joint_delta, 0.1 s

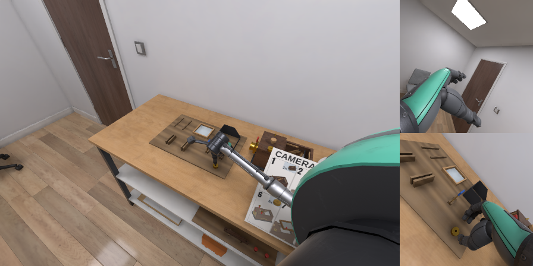R joints 7 28 -12 94 -3 -76 60, 476 -359 74, -2 -1 -100, 71 -71 -1, 35, tips 14 22 124, 24 72 125, 6 72 125, -10 40 66, -21 39 59. L joints 21 43 54 115 82 -73 47, 381 460 682, 69 -71 -15, -69 -58 -44, 96, tips 15 12 123, 21 -106 124, 4 -106 125, -13 -107 122, -28 -104 102. Torso joints 421. Base. Head -30 41. Camera 76 -42 668, 65 -37 -66, -50 -87 0

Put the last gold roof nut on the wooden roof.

R499497485471491527518499t500500500m501500499r500500500l500500500 L500500500500500500500500 B500500500 E501499
